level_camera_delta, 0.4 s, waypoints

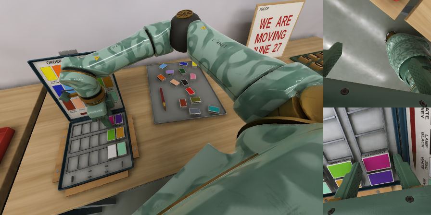R -202 404 252, 1 100 0, -28 1 96, 53. L -451 242 -158, 0 100 0, 78 0 63, 110. Base. Head -39 53. Camera 435, 0 80 61, 100 0 0

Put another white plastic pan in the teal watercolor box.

R552463508 L500500500 B500500500 E501500
